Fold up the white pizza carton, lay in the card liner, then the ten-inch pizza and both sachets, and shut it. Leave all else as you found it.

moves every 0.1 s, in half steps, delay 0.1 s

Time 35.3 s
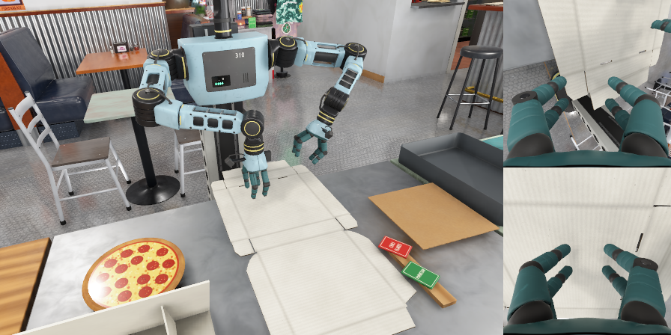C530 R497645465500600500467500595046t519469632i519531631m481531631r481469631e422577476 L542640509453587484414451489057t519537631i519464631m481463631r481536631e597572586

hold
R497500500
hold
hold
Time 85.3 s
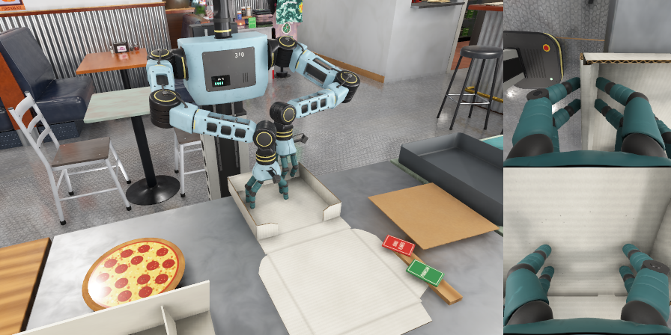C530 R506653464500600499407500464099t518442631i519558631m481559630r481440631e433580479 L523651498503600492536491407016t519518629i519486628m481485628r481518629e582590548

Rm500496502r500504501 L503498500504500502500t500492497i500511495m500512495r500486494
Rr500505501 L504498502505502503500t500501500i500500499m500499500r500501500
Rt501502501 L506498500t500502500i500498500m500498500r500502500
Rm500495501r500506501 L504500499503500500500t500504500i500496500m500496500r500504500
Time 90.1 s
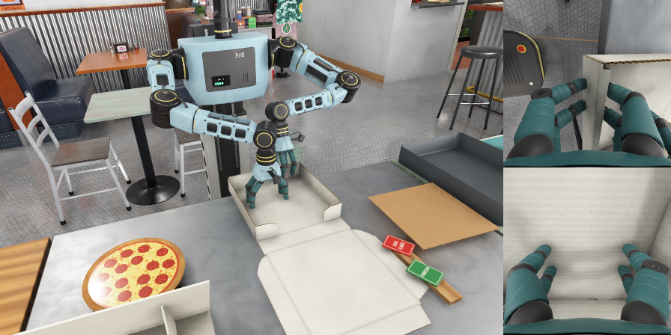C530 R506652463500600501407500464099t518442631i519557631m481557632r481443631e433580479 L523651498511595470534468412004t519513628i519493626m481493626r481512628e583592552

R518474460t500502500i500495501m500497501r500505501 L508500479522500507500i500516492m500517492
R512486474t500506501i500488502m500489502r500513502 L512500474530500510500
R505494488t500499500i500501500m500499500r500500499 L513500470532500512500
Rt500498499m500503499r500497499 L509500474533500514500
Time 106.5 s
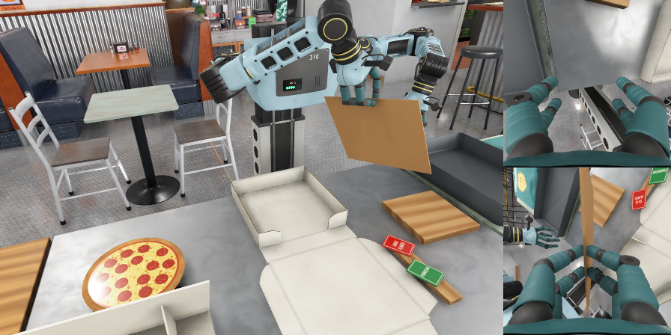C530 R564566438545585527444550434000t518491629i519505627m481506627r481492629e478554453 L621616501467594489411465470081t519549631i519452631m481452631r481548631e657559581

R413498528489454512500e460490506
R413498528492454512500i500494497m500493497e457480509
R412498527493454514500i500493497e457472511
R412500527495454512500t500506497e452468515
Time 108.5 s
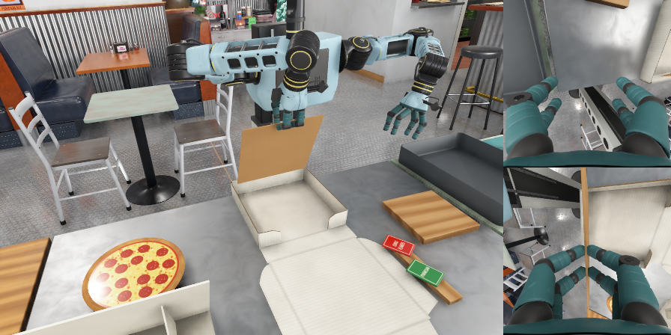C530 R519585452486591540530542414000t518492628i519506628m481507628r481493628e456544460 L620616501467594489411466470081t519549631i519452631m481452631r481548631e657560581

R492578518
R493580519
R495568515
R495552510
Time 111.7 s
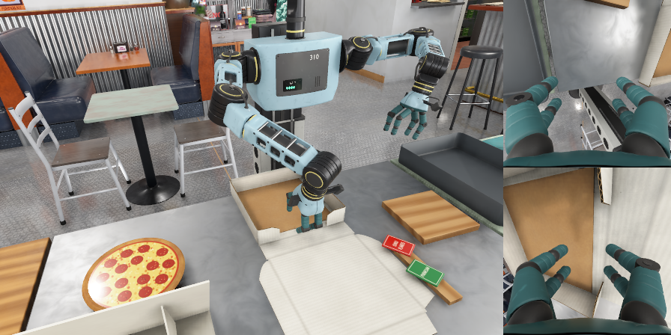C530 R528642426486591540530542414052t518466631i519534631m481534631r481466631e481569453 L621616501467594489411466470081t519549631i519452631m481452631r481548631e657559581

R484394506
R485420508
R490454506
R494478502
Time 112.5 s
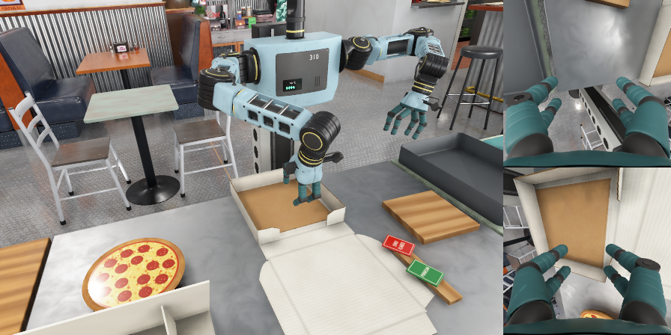C530 R525621426486591540530542414052t518466631i519534631m481534631r481466631e475560453 L621616501467594489411466470081t519549631i519452631m481452631r481548631e657559581

B500495500
B500486500
B500475501
B500466501
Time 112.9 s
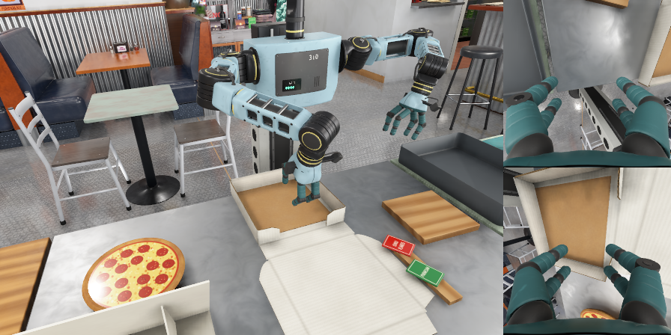C530 R524621426486591540530542414052t518466631i519534631m481534631r481466631e472560452 L619617500467594489411465470081t519549631i519452631m481452631r481548631e655559580

B500457500
L496498501 B501449500
B501443501
B500439501
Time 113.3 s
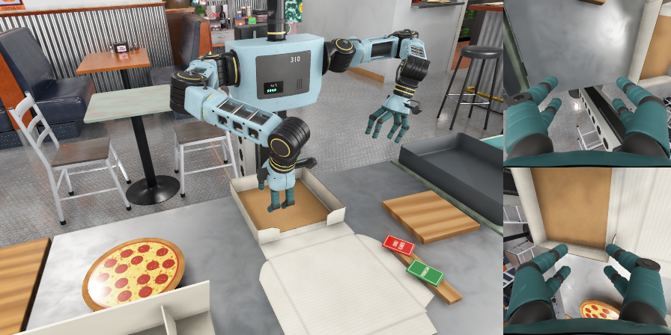C530 R506621419486591540530542414052t518466631i519534631m481534631r481466631e455560446 L601616494467594489411466470081t519549631i519452631m481452631r481548631e638560574

B500435501
B501433501
B501433501
B500434501
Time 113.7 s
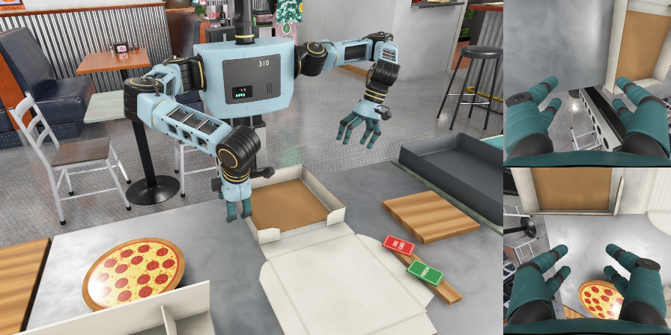C530 R480621410486591540530542414052t518466631i519534631m481534631r481466631e429560437 L575616485467594489411466469081t519549631i519452631m481452631r481548631e611559566

B500437501
B500441500
B500447500
B501455501
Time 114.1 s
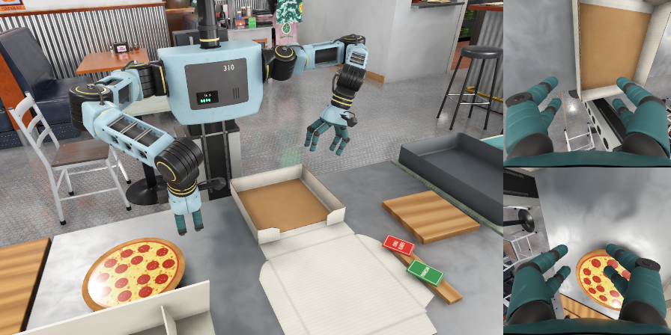C530 R453621400486591540530542415052t518466631i519534631m481534631r481466631e403560427 L548616476468594489411466469081t519549631i519452631m481452631r481548631e585559557

R503498503 B501463501
B500472500
B500481500
B500491500
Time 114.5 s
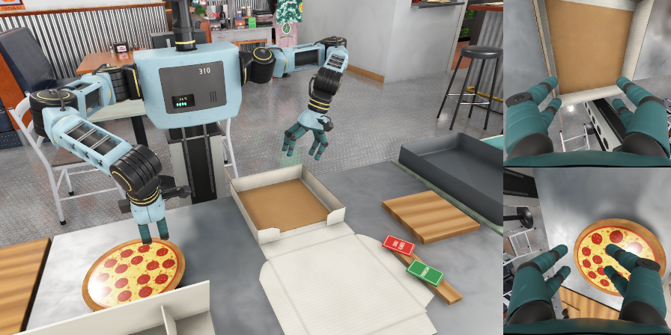C530 R437621394486591540531542415052t518466631i519534631m481534631r481466631e387560421 L532616470468594489411466469081t519549631i519452631m481452631r481548631e569559551

hold
hold
hold
hold
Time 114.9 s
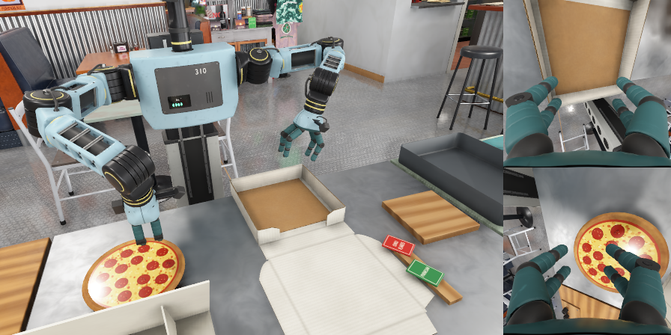C530 R436621394486591540530542415052t518466631i519534631m481534631r481466631e385560421 L531616470468594489411466469081t519549631i519452631m481452631r481548631e566559550

hold
hold
hold
hold
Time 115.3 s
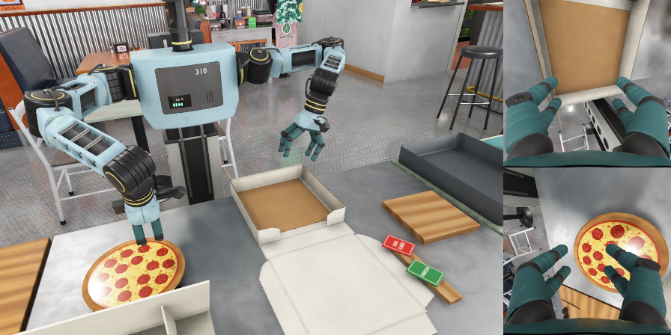C530 R436621394486591540530542415052t518466631i519534631m481534631r481466631e385560421 L530616470468594489411466469081t519549631i519452631m481452631r481548631e567559550

R484506490497516500500t500499500i500502500m500502500r500498500 L466506477498496501500
R469512480494530500500t500497500i500503500m500503500r500497500 L435512450498494501500
R457516469493542498500i500503500 L410516430497490503500
R454518466493544498500t500497500i500504500m500503500r500497500 L403518426497490503500
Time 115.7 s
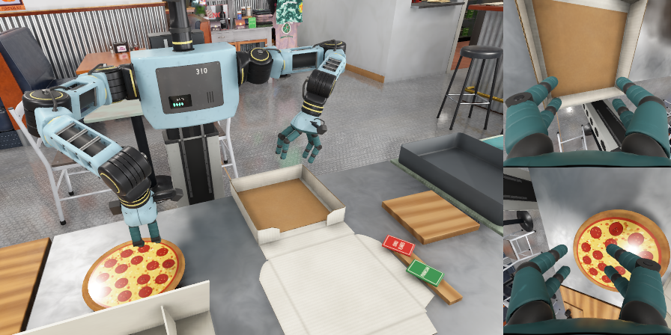C530 R434621393489591539524541412054t518465631i519535631m481535631r481465631e383560421 L526617466467594488412465468081t519549631i519452631m481452631r481548631e568562545

R453518467493546498500 L401518427497490503500
R454518469494546500500t500497500i500503500m500503500r500497500 L401518427497490503500
R455518470496546498500 L401518427495488504500
R454518469497544497500t500497500i500503500m500504500r500497500 L403518426495488504500e471552385
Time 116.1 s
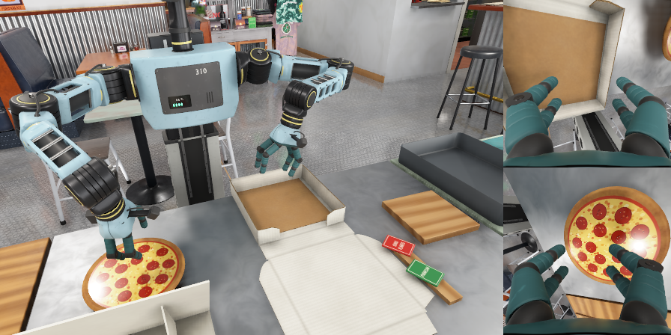C530 R427625386500593538499538407060t518462631i519538631m481538631r481462631e375562422 L510621453467593485415464463081t519549631i519452631m481452631r481548631e569574526

R455518467499544496500m500503500 L403518426495488504500e463542388
R455518467500546497500t500497500i500503500m500503500r500497500 L403518426495490504500
R457518469502546499500 L404518427495490504500
R455516470503546497500t500497500i500503500m500503500r500496500 L404518427495490504500t500499500i500501500m500501500r500499500
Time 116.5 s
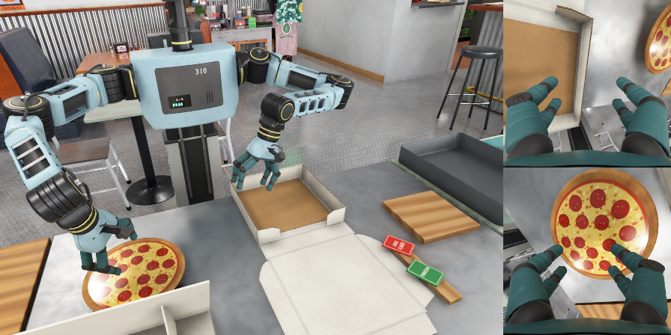C530 R419628380512593535475537411066t518459631i519541631m481541631r481459631e370564423 L493624440466592482418461458081t519549631i519452631m481452631r481548631e563582506

R457518469505544496500r500497500 L404518427495490504500
R457518469505544496500t500497500i500504500m500503500r500497500 L404518427495490504500
R457518469506544498500t500498500i500503500r500498500 L404518427495488504500
R458516470507544496500t500498500i500503500m500503500r500497500 L406520426495488504500
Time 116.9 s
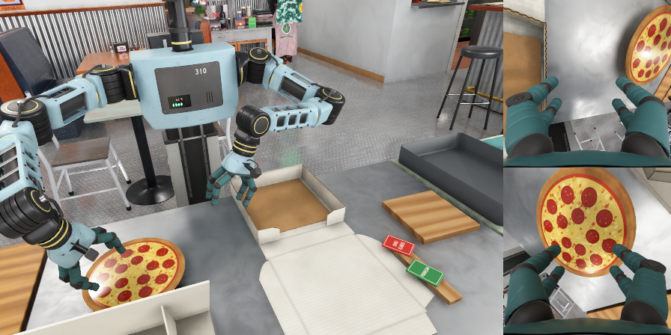C530 R412632374523591533452541422072t518456631i519544631m481544631r481456631e367566425 L476628426465591479422459453080t519548631i519452631m481452631r481548631e552588489

R465514475509544495500 L407520427495488504500
R474510483509542495500t500499500m500502500 L407518427495490504500
R485504492506530498500i500501500 L405518429494490505500
L410518430494490505500t500499500
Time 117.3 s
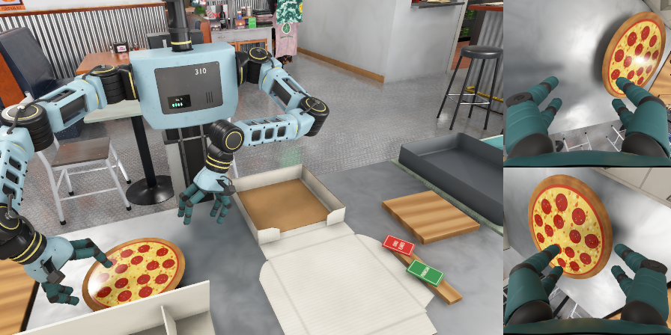C530 R406634369534589531435546440076t518454631i519546631m481546631r481454631e366569425 L460632413464590476426457449079t519548631i519452631m481453631r481547631e537590476

L424514441494488505500
L446510457495490504500
L469506477
L488502489496496501500
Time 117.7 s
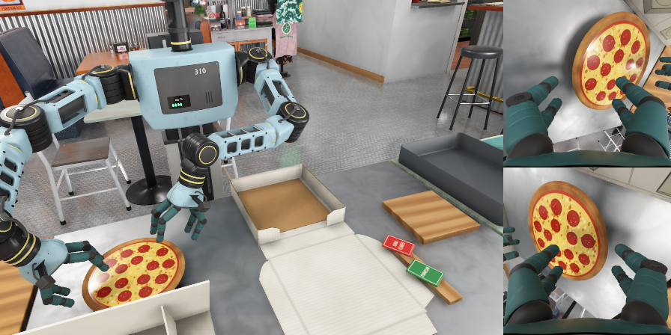C530 R404635368537588529431547445077t518454631i519546631m481546631r481454631e365569425 L446634402463589473430454445079t519547631i519452631m481453631r481547631e523590469

hold
hold
hold
hold
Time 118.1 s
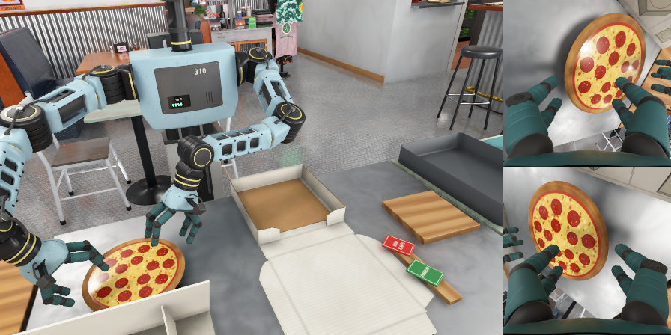C530 R405635369537588529431547445077t518454631i519546631m481546631r481454631e365569425 L444635400464588471431453445079t519547631i519452631m481453631r481547631e521590468

hold
R504498505 L503498503
R505498506 L505498503
hold
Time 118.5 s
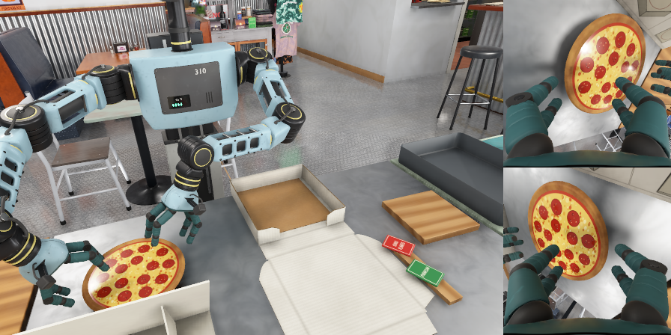C530 R405635369537588529431547445077t518454631i519546631m481546631r481454631e365569425 L444635400464588471431453445079t519547631i519452631m481453631r481547631e521591468

hold
hold
R502516506 L500518503
R504536507 L500536503
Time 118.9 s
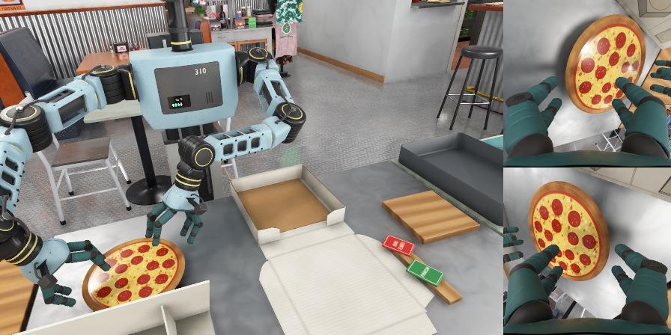C530 R405635369537588529431547445077t518454631i519546631m481546631r481454631e365569425 L445635400464588471431453445079t519547631i519452631m481453631r481547631e521591469

R505550509 L498550501
R505552509 L497552500
R513544515 L489546496
R520534520 L482534492
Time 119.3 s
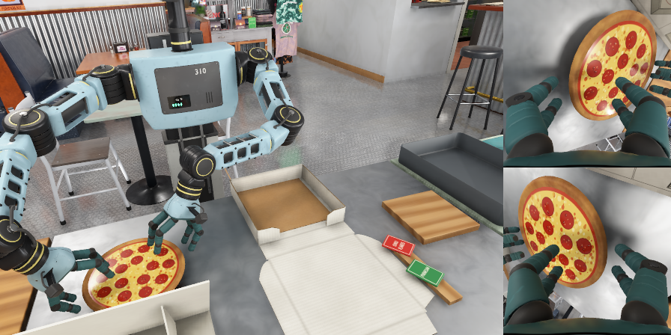C530 R406642369537588529431547445077t518454631i519546631m481546631r481454631e367573425 L444642400464588471431453445079t519547631i519452631m481453631r481547631e520593469

R523520523 L478520487
R521508521 L481510487
R520500520 L484502488
R517498517e499492498 L485498489
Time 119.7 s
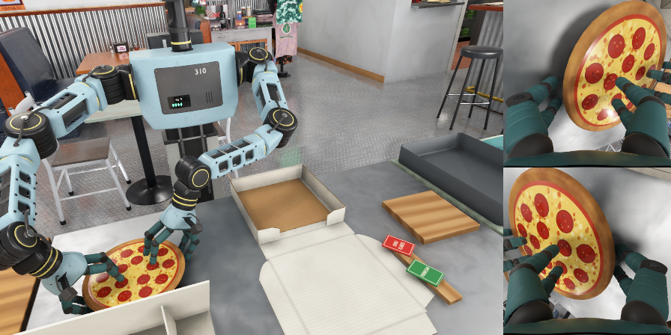C530 R409647372536588529431547445077t518454631i519546631m481546631r481454631e366574426 L441647398464589471431453445079t519547631i519452631m481453631r481547631e515594469

R517498517 L486498491
R516496515 L485496492i500501500
R513488512 L489486494
R511476509i500495501m500495501 L493476498i500504501m500506501
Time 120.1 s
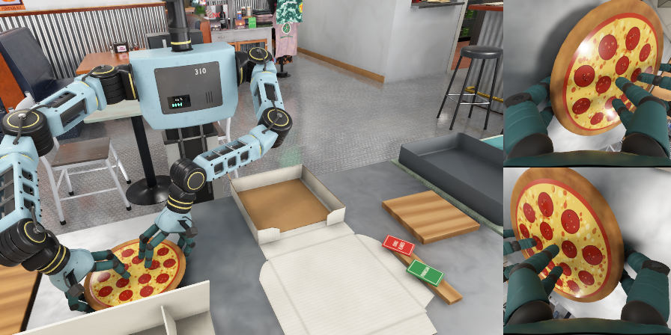C530 R411647374536589529431546445081t518454631i519551630m481551630r481454631e364573426 L439647396464589471431454444081t519547631i519450630m481448630r481547631e511594468

R509464508i500493501m500493501 L494462500i500507501m500509501
R507452508i500491501m500491501 L496450501i500508502m500511502
R505434506i500489502m500490502 L497434503i500509502m500512502
R505424506i500488502m500489502 L497422503i500510502m500513502
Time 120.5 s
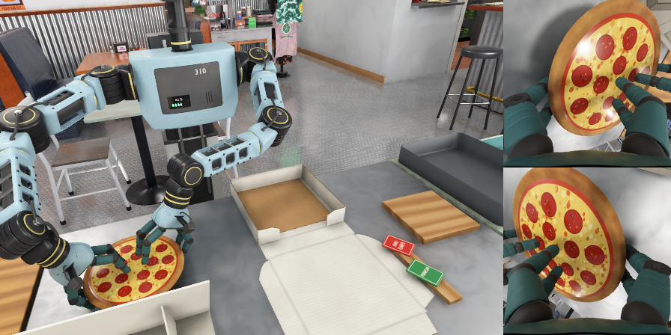C530 R412642375536589529431546445083t518454631i519553630m481553630r481454631e363570427 L438642395464589471431454444083t519547631i519448630m481447630r481547631e511592467

R505428506i500488502m500488502 L497426500i500510501m500513501
R507442508i500488501m500488501 L497442500i500510501m500513501
R507464508i500488501m500488501 L497464500i500510501m500513501
Ri500488501 Li500510501m500513501
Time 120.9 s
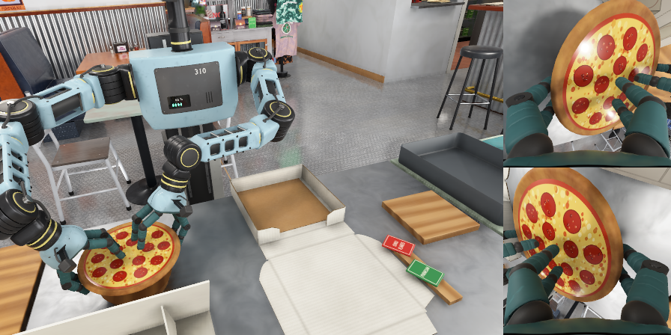C530 R412631375536589528431546445080t518454631i519550631m481550631r481454631e360566427 L438631395464589471431454444080t519547631i519451631m481450631r481547631e513587465

Ri500488501m500489501 Lm500513501
Rm500489500 L496494501i500510500m500514501
Ri500488500m500489500
hold
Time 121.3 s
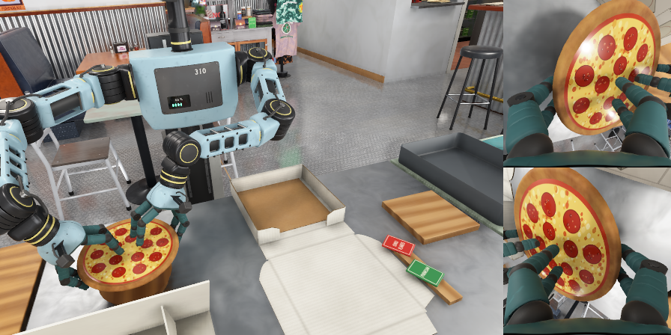C530 R412629375536589529431546445078t518454631i519548631m481547631r481454631e360565428 L438629395464589471431454444078t519547631i519453631m481452631r481547631e513586465

hold
hold
R515484517502504499500i500492501 L510482505498506501500i500506500m500512500
R524470527502510499500 L523468511498510501500
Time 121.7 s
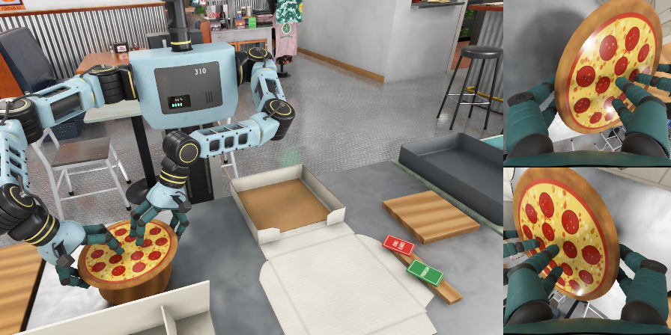C530 R412629375536589529431546445075t518454631i519545631m481545631r481454631e360565428 L438629395464589471431454444075t519547631i519455631m481453631r481547631e513586465

R533464538500514500500i500493501m500492501 L536464519498514501500i500505500
R540468545500516500500m500493501 L544468526498516501500i500504500
R548476551500516500500i500494501 L552476529501518502500i500503501
R554484556502518499500i500495500m500494500 L560484532501520502500i500502501m500509501
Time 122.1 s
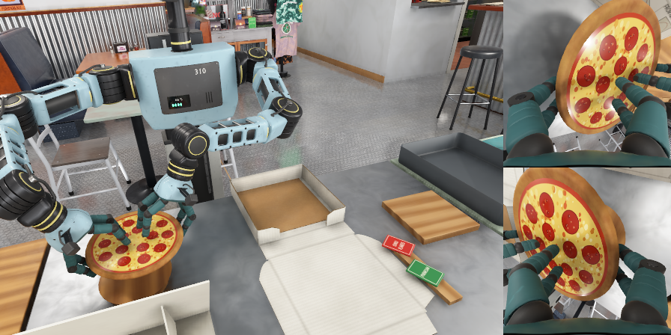C530 R416625379538589526427546450075t518454631i519544631m481545631r481454631e355563430 L443625398462588473427453450074t519547631i519456631m481455631r481547631e519585466

R561488561502520499500 L566490535501522502500
R567492567500522497500i500496500m500495500 L572492540500522500500i500501500
R570494574500524497500 L579494545500524500500i500501500
R576494580500526497500m500496500 L585496548500526500500m500508500
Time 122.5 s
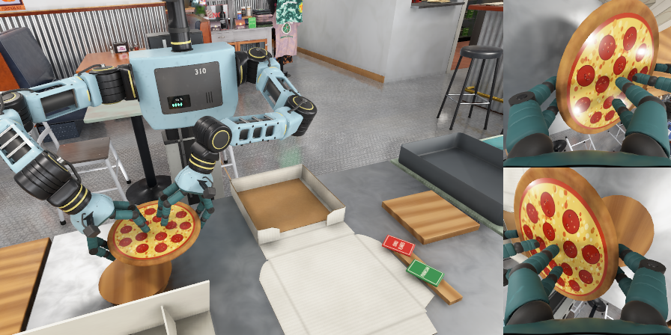C530 R425623388541589522421546459075t518454631i519545631m481545631r481454631e351562433 L454623404459588478422453459075t519547631i519455632m481455631r481547631e530586470

R582496585502528499500i500497500e501484502 L592496550501530502500i500501500
R589496589502530499500m500497500 L596498552501532502500i500499500m500507500
R595496593502532499500i500498500 L601498555501532502500
R593496594500532500500 L603498556500534500500m500506500
